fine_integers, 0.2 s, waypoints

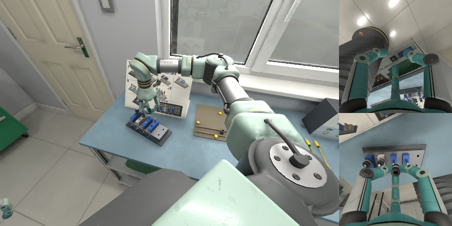R 539 -264 917, 0 0 -100, -97 23 0, 18, tips 0 -17 146, 15 9 146, -14 8 146. L 392 291 959, -1 1 -100, 86 51 0, 41, tips 0 28 146, 25 -14 147, -25 -15 147. Base. Head -38 46. Camera 91 -48 1394, 55 -43 -72, -61 -79 0
53886,-26367,91709,19444,-24626,38,1782,0,-1701,14646,1476,902,14647,-1422,823,14636,39163,29089,95916,-15506,-27238,-32,4147,0,2825,14634,2510,-1403,14685,-2519,-1477,14700,0,0,0,-6581,7981

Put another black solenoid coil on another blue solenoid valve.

54274,-25756,90325,19478,-24668,51,320,0,-1292,14519,1021,596,14405,-961,465,14410,39135,29088,95928,-15503,-27233,-36,4164,0,2815,14634,2505,-1389,14689,-2574,-1461,14683,-1,-1,-1,-6574,7981
